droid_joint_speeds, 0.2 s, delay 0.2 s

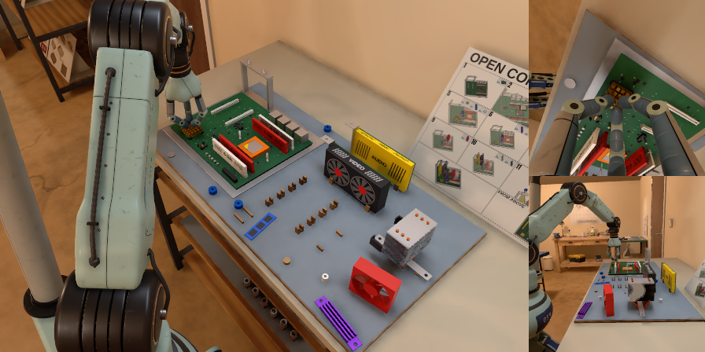R joints -53 36 79 -9 59 56, 339 462 59, 0 1 -100, 100 3 0, 7, tips 0 -13 145, 9 5 144, -10 5 144. Torso joints 208. Base. Camera -29 -344 726, 42 56 -71, 78 -63 -4

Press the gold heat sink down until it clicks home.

[0.00, 0.02, 0.01, 0.00, -0.04, 0.00, 0.89, 0.000, 0.000, 0.000, 0.000, 0.000, 0.000, 0.000, 0.000, 0.000, 0.000, 0.000, 0.000, 0.00]
